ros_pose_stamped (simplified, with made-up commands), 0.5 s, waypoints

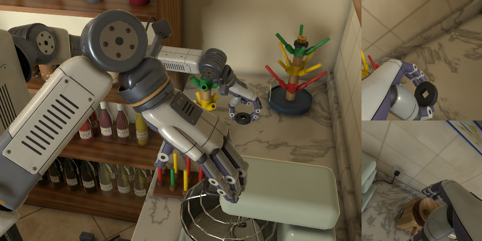R 619 -86 555, 0 0 -100, 100 0 0, 96, tips 15 -12 123, 21 106 124, 4 106 125, -13 107 122, -28 104 102. L 563 549 168, 1 1 -100, -91 -41 -1, 45, tips 15 -16 124, 24 -77 125, 6 -77 125, -10 -41 58, -21 -40 52. Base. Camera 740 -461 969, -28 72 -63, 93 36 -1
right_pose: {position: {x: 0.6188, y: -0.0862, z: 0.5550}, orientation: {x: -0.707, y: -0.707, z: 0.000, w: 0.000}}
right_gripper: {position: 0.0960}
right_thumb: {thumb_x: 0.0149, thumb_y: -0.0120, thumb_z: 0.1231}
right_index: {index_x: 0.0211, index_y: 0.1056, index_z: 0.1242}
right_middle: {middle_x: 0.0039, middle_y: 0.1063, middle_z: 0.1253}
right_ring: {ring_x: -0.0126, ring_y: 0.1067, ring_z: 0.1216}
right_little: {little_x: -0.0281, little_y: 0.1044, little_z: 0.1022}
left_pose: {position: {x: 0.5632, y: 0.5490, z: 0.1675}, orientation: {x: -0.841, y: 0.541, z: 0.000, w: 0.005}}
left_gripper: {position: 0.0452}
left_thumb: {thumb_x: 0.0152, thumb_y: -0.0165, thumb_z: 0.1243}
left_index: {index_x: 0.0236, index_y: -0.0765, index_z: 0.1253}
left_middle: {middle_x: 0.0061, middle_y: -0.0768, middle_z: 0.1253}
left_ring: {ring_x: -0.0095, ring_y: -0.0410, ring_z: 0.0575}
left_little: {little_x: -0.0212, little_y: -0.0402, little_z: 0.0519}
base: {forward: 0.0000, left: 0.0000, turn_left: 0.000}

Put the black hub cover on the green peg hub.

right_pose: {position: {x: 0.6188, y: -0.0865, z: 0.5551}, orientation: {x: -0.707, y: -0.707, z: 0.000, w: 0.000}}
left_pose: {position: {x: 0.5021, y: 0.5655, z: 0.2731}, orientation: {x: -0.736, y: 0.677, z: 0.000, w: 0.002}}
left_gripper: {position: 0.0306}
left_thumb: {thumb_x: 0.0161, thumb_y: -0.0311, thumb_z: 0.1221}
left_index: {index_x: 0.0227, index_y: -0.0686, index_z: 0.1243}
left_middle: {middle_x: 0.0061, middle_y: -0.0699, middle_z: 0.1239}
left_ring: {ring_x: -0.0104, ring_y: -0.0417, ring_z: 0.0569}
left_little: {little_x: -0.0214, little_y: -0.0417, little_z: 0.0505}
base: {forward: -0.0002, left: -0.0002, turn_left: 0.000}
